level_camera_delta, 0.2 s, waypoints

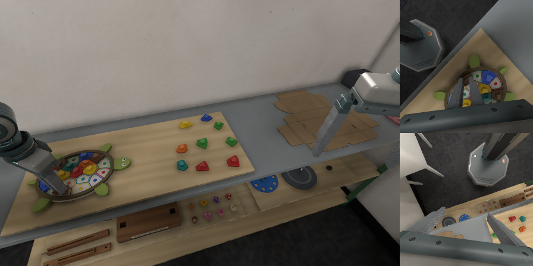R 315 310 248, 0 100 0, -98 0 20, 128. L -418 516 290, 0 100 0, -93 0 36, 16. Base. Camera 573, 0 71 71, 100 0 0

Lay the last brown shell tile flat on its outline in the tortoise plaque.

R500500500500500500500 L500505500500500500484 B500500500
